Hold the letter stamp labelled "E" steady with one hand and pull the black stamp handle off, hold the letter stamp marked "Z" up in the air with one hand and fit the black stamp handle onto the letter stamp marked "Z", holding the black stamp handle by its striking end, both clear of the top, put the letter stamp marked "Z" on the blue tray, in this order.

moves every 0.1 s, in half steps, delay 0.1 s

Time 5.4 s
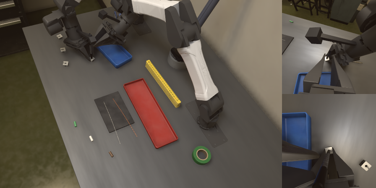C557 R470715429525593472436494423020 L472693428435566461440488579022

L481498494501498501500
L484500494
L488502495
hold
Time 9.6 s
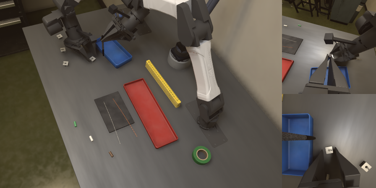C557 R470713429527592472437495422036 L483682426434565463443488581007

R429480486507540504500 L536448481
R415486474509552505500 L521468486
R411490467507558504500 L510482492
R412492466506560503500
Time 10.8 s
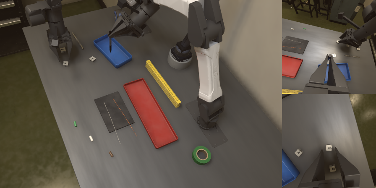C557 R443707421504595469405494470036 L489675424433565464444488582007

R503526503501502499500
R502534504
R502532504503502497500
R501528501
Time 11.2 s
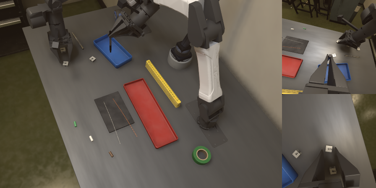C557 R443711420505595469405495470036 L489675424433565464444488582007

R499524501
R500522503
R501518501
hold
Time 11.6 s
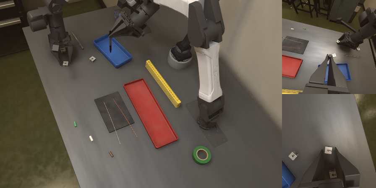C557 R443714420505595469405495471036 L489675424433565464444488582007

hold
R501508501501500499464
R501510501
hold
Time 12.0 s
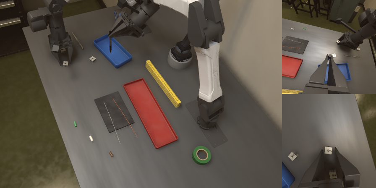C557 R443714420505595469405495471025 L489675424433565464444488582007

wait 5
R506488500500498500500
R511470497500492503500 L501492499
R532456497500478503500 L501494499
R555450493499464504500 L499494499500500503500
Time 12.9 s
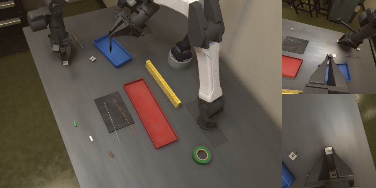C557 R444713420505595469405495470019 L489675424433565464444488582007

R576458496500452503500
R588470499500446503500
R589476503500444503500
R591478507500444503500
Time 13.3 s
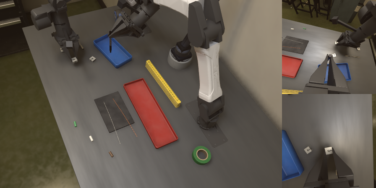C557 R455707420511595472415495447019 L488675424433565464444489582007

R588478513500444500500
R587476517500444500500
R583478519500450500500
R579480520499460501500
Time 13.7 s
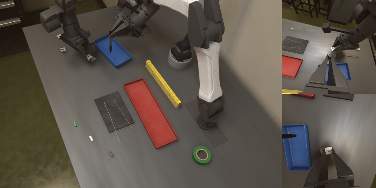C557 R470704422519596478436495423019 L488675424433565464444489582007

R562486516497476500500
R543490512
R524494506500494500500
hold
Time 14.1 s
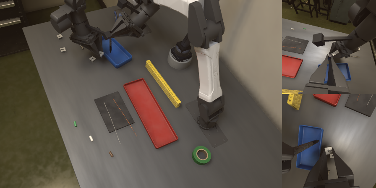C557 R481701424522596481450494413019 L488675424433565464444489582007

hold
hold
R513498501
R521500500
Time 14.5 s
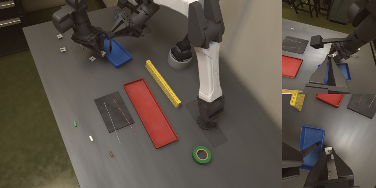C557 R482701424523596481452494413019 L488675424433565464444489582007

R533500500499500499500
R535500500
R531500501
R524498500
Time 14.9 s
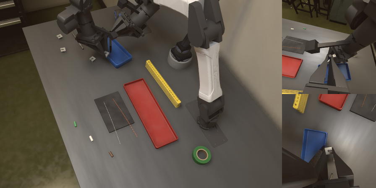C557 R486701424523595481452494413019 L488675424433565464444489582007

hold
hold
hold
R506492497496498502500
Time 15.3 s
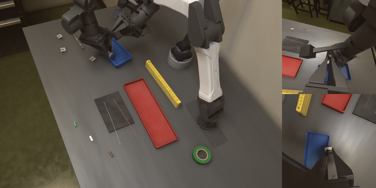C557 R489701425523596481452495413019 L488675424433565464444489582007

R508486494494498503500
R507484495494498503500
R506488497494498503500
R506490497
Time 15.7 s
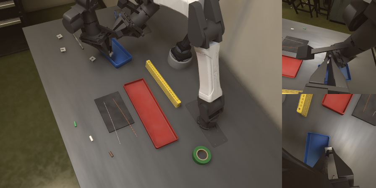C557 R490700424522595480453492412019 L488675424433565464444489582007

R507492498
R506490500497498500500 L500494500
R507490501496498502500
R507490501
